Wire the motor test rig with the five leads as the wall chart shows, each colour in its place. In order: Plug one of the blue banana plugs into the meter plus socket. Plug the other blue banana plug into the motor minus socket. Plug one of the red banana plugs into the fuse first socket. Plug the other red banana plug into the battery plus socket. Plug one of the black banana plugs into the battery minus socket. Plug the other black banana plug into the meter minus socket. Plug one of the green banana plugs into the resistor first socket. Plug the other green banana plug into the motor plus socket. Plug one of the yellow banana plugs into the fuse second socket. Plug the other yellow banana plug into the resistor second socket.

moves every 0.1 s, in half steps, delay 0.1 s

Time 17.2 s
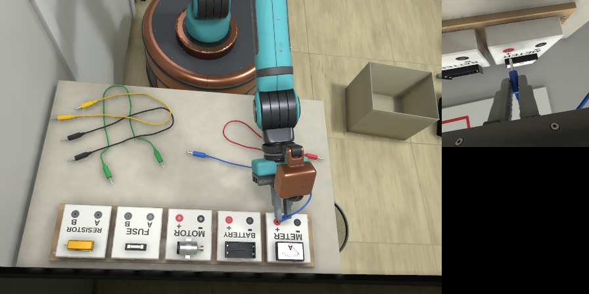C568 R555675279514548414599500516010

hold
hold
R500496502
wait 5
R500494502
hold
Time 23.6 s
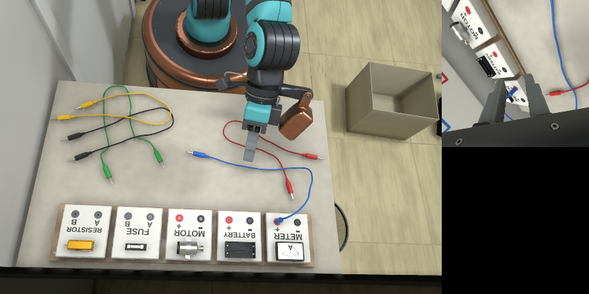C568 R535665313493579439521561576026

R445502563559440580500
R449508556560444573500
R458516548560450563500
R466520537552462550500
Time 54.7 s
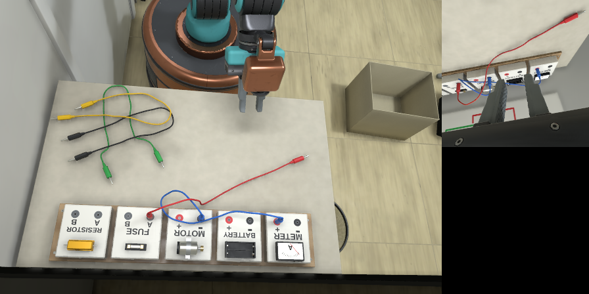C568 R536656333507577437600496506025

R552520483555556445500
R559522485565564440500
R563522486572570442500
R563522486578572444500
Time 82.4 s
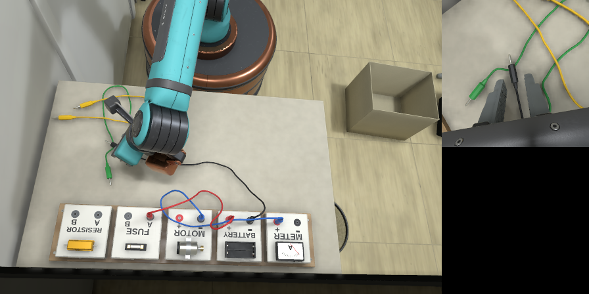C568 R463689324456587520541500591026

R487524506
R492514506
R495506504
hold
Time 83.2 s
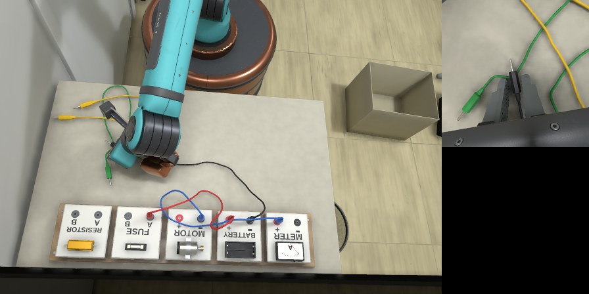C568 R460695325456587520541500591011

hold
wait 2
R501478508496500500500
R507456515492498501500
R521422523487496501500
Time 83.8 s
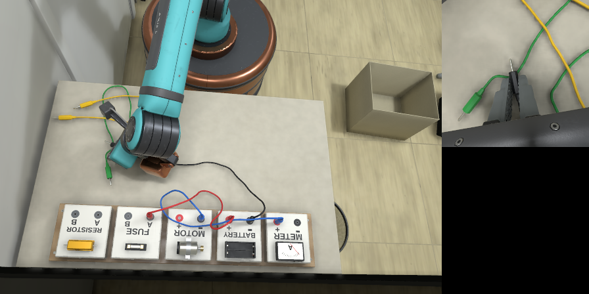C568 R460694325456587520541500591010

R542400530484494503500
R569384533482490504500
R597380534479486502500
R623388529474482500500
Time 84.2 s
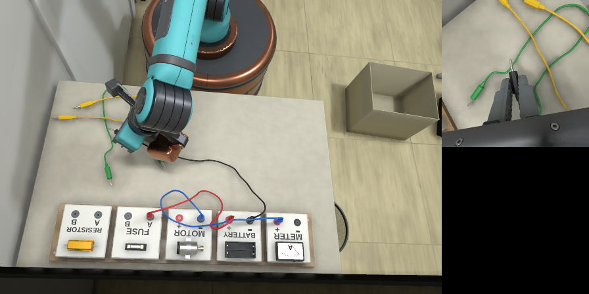C568 R466680329454588511538508592010

R640398523468482495500
R653414513455488487500
R662428505444492478500
R668442492435498468500
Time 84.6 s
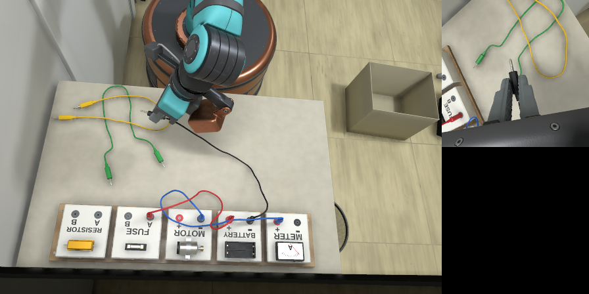C568 R488663332455589492530524592010

R671450482432502459500
R673462467431506448500
R671472455433510441500
R665484441437516433500
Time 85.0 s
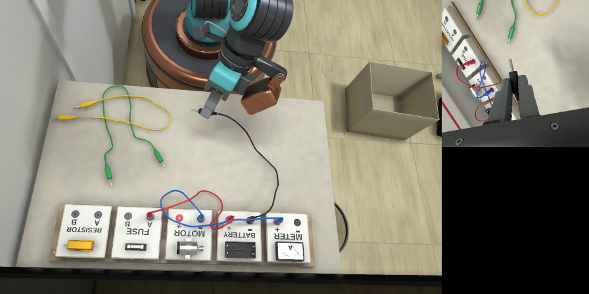C568 R515655330472587459538549578010

R658496430440520426500
R647506417446524420500
R636516406452526416500
R620528392459526415500
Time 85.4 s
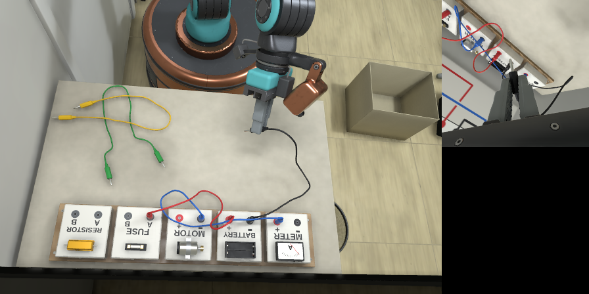C568 R541653319497574433565552555010

R607538382463526415500
R588550373468530416500
R571558370474532422500
R548564379483526442500
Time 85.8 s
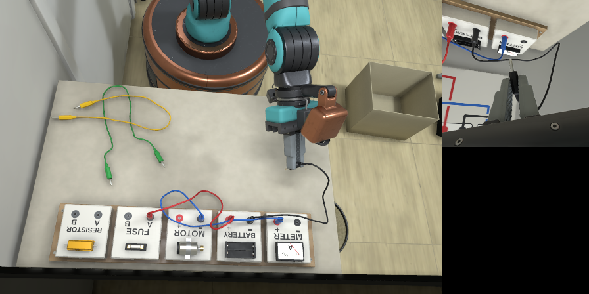C568 R560659300517555418591524534010

R531566394492518464500
R517562422499510481500
R509554447502504492500
R502536472
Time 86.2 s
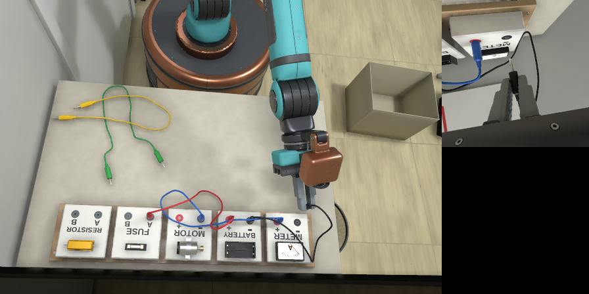C568 R567670282519545413597501522010

hold
R498504498
hold
hold
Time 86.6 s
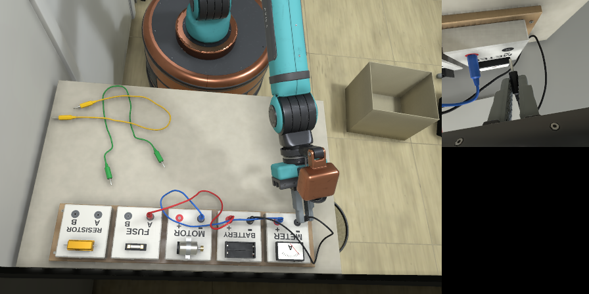C568 R567674278519545413598500521010

hold
hold
R500504502
R500512500
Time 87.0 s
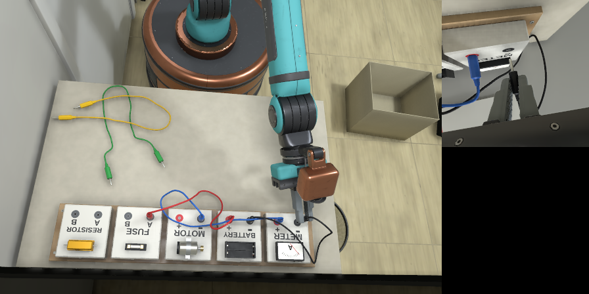C568 R567675278519545413598500521010

R500518500
R500518502
R500520502
R502520502
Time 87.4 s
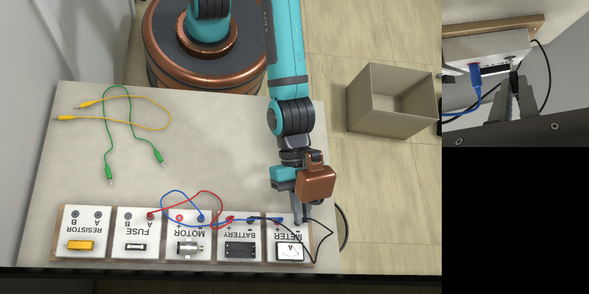C568 R567678278519545413598500522010

R502522502502500500500
R500524502
R500526500504500501500
R500524500
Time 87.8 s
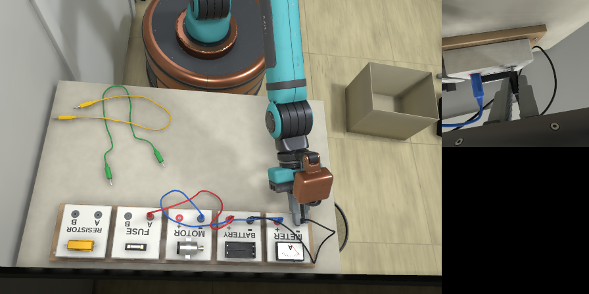C568 R567681278519545413598500522010

R500522500
hold
hold
hold
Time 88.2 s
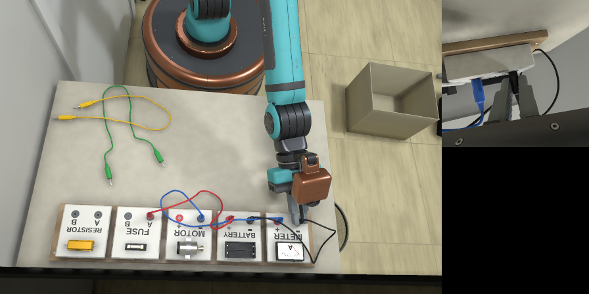C568 R567682278520545413598500522010

hold
hold
R500504502
R500496502502502500500
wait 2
R500494502500500500500
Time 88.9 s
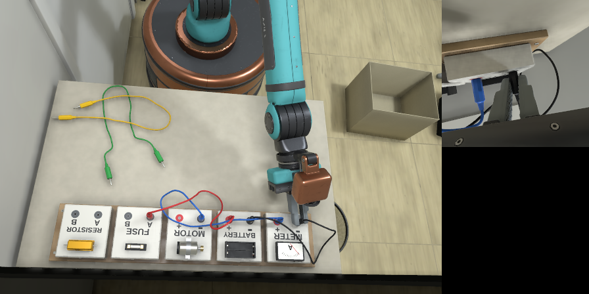C568 R567682278519545413598500521010

hold
hold
hold
hold
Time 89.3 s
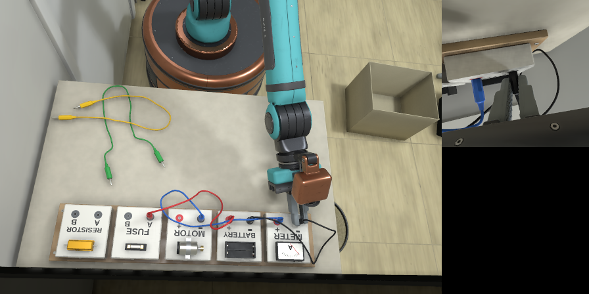C568 R567682278519545413598500521010

R500494502500500500515
hold
hold
hold
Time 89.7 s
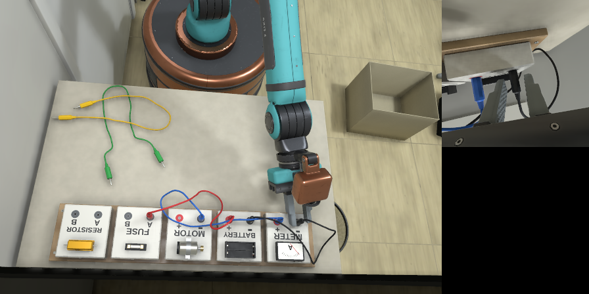C568 R567682278519545413598500521025

R498488508
R496470518496500499500
R485442531492502498500
R472414545490502498500
R450392559486506497500
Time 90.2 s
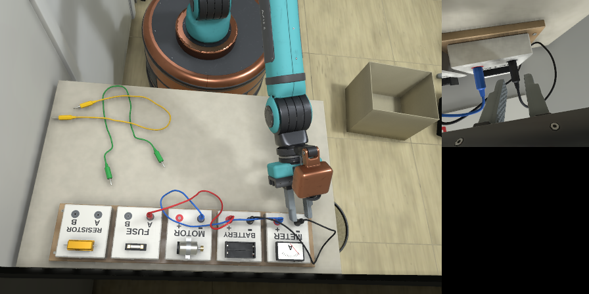C568 R566677281519543412598500521025

R426380570486508497500
R399382573487514495500
R376392572490520488500
R369414564498528475500
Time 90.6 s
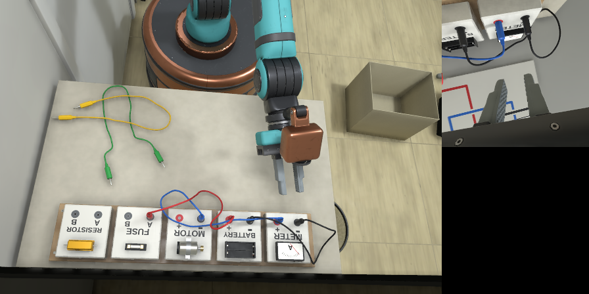C568 R553658291515536408599499516025

R375436553506532460500
R383452544514538447500
R384466537518544435500
R380474535520550426500
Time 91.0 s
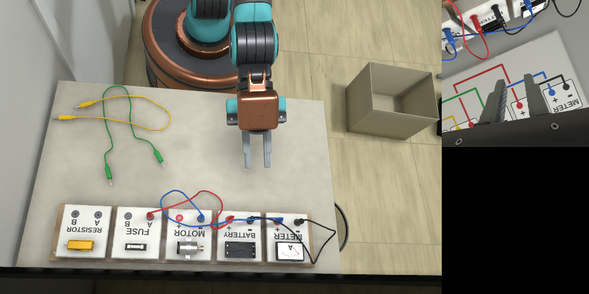C568 R534648300507537407597476497025

R376482535521554421500
R373488532522558416500
R372492532523562412500
R376502528523564408500
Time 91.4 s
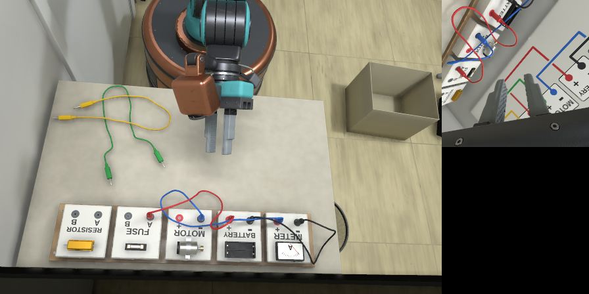C568 R514645305499547412572439466025

R380508527522566409500
R383514526522568408500
R386520524523570410500
R389526521525572411500
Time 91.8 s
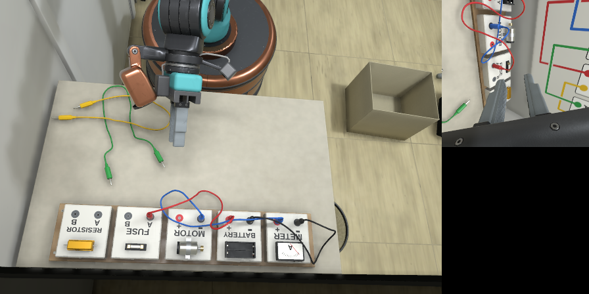C568 R495647309496559420516421441025

R393534520525574413500
R395540518525574414500
R399548517526576415500
R402554517528576416500
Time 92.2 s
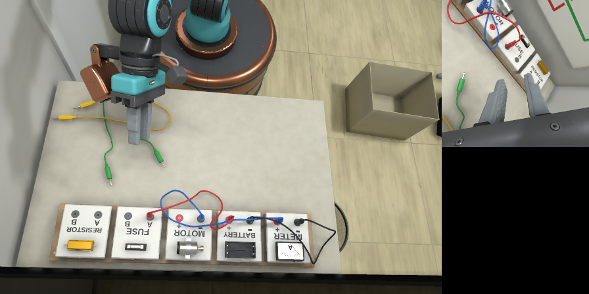C568 R477653312498572431452438437025

R407566516530576420500
R412578515533574423500
R425592513533562435500
R439604510528544454500
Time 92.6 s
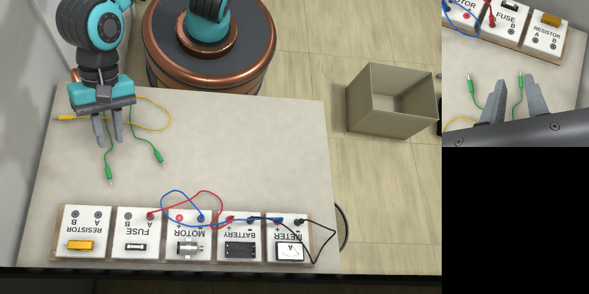C568 R462664315506582443410480461025

R458596507521524474500
R477580505515510486500
R491552503510504495500
R497526503
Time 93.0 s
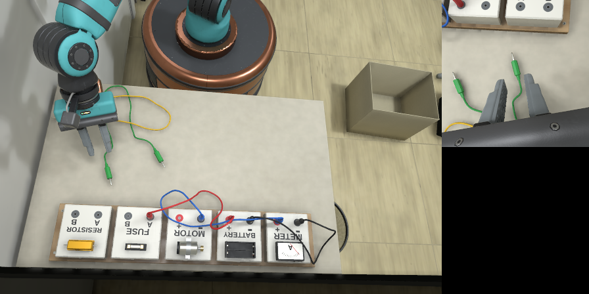C568 R455679315513587452404500473025

hold
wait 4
R502498501
R504496501
hold
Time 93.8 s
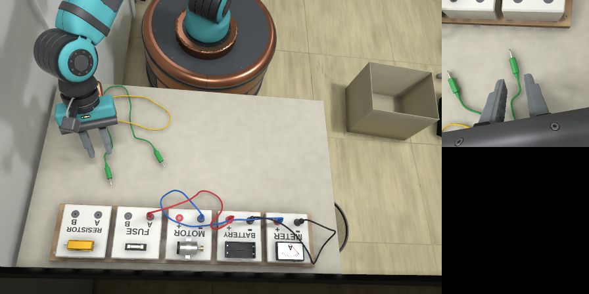C568 R455682316513588453404500474025

R502496501
hold
hold
hold
R504510495500496500500
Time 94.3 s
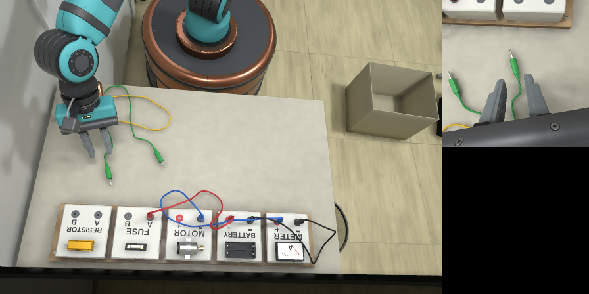C568 R455682315513588453404500474025

R506524487500492500500
R508540477500490500500
R508548473500490500500
R508548475500492500500
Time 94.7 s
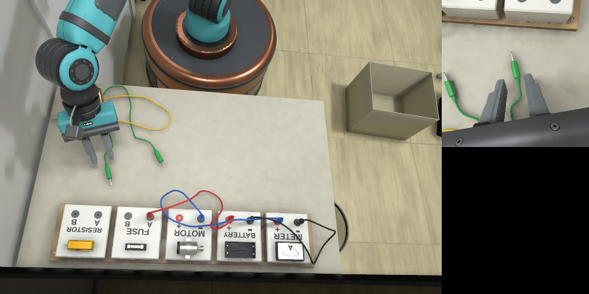C568 R456686313515588454405500470025

R507542477
R508530484
R506522489
R504514495
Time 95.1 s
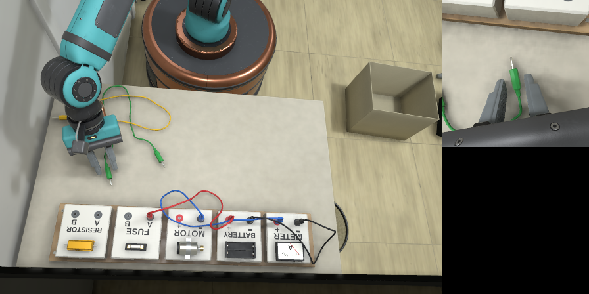C568 R457693309516588455406500467025

R503508497
hold
hold
R499498502498500499475
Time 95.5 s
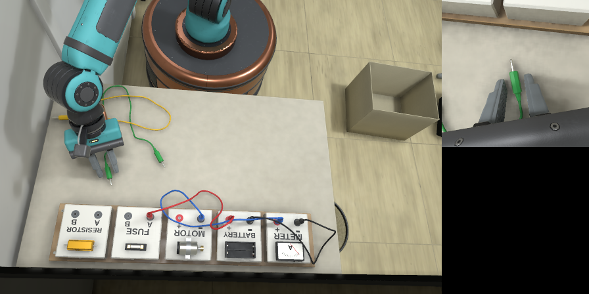C568 R457695308516588455405500467025

hold
hold
hold
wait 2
R501480498496496505500
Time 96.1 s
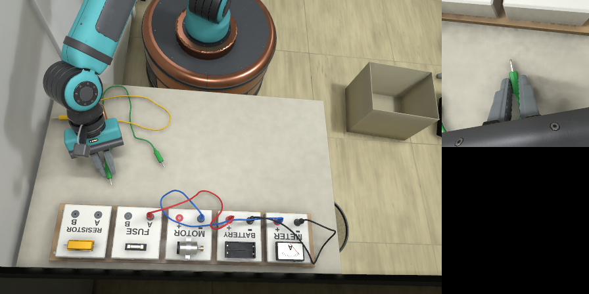C568 R457695308516587454406500467011

R501462496492492512500
R501446492486478527500
R500440487480462542500
R500438478476446559500
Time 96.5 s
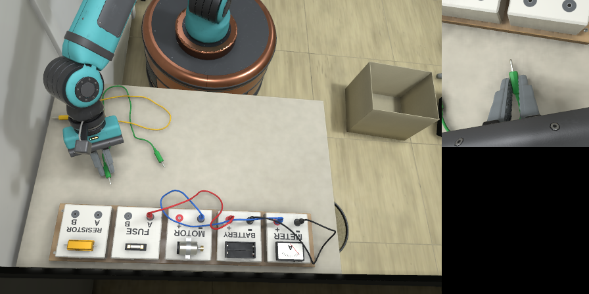C568 R457690308513586451407494463011

R499438473475434572500
R499440469475430578500
R499444467478428583500
R500448465481428587500
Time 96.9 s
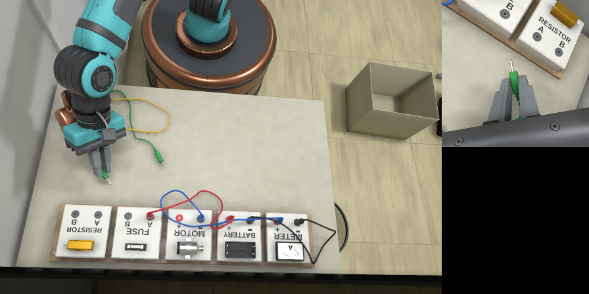C568 R457681304501582442434457438011

R500452464483430588500
R498458464486430590500
R499462465490432590500
R500466464493434593500
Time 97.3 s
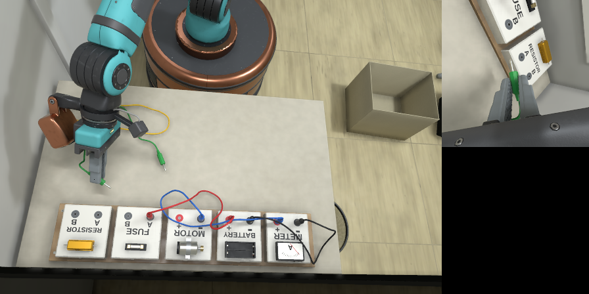C568 R456673297488573432491431428011

R500470464494436594500
R500476462497438596500
R499480462499438597500
R499488465502442596500
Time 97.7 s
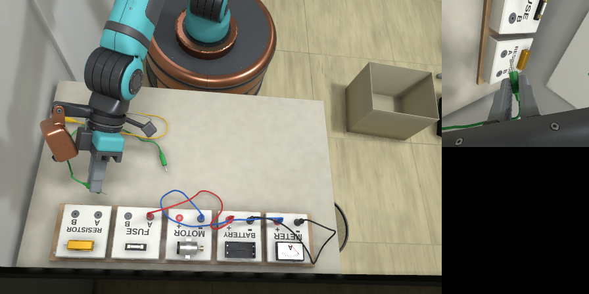C568 R456669291478561424552442438011

R500496466503444595500
R500510468505452583500
R502522470505462565500
R500534476505476541500
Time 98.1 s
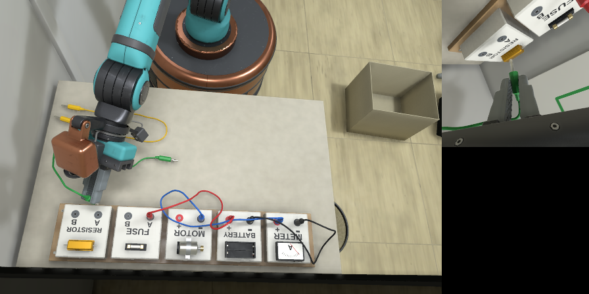C568 R456668285474550417590482461011

R502538482505488519500
R501528491
hold
hold
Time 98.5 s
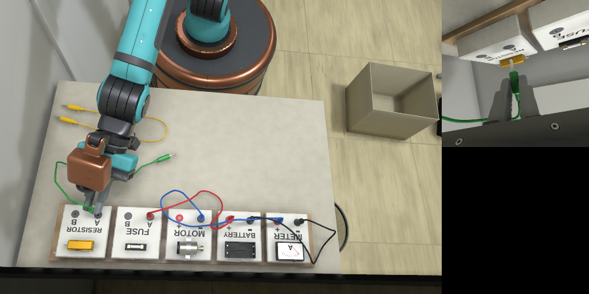C568 R456674282474548416596500470011

hold
hold
R501506502
R501514504
R501520504
